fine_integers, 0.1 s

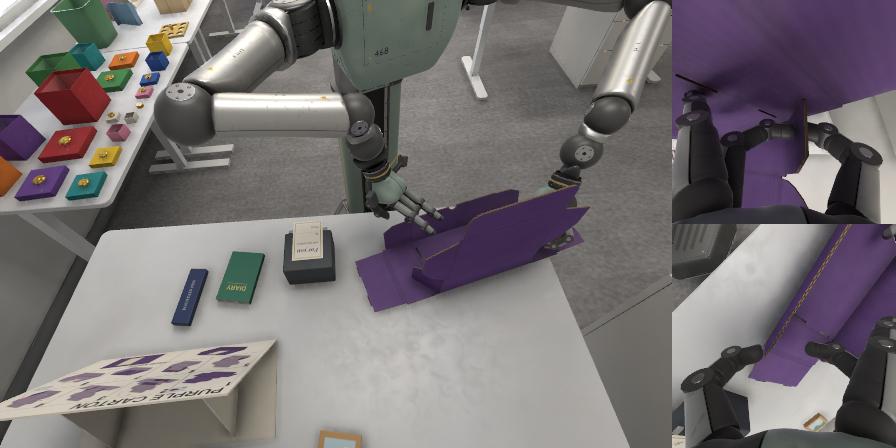R 420 -141 893, 28 22 -94, 75 56 35, 44, tips 0 -31 128, 23 100 131, 0 30 131, -23 103 129. L 574 146 822, 35 -45 -82, 78 63 -1, 0, tips 0 22 127, 23 -90 139, 0 5 124, -23 -88 141. Base. Camera 844 -374 1566, -57 11 -81, 33 94 -11
42004,-14114,89341,13186,26383,4839,4361,0,-3148,12844,2303,10012,13143,0,2982,13063,-2303,10270,12872,57430,14608,82161,11009,23290,-3601,0,0,2227,12713,2303,-8988,13946,0,516,12367,-2303,-8812,14065,0,0,0

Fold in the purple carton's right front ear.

41918,-13718,85487,12643,26715,4940,4348,0,-3125,12901,2303,10312,12846,0,2970,13030,-2303,10274,12867,57254,14571,80679,11090,23323,-3340,0,0,711,12040,2303,-8860,14033,0,2066,11516,-2303,-8860,14033,-1,0,-4
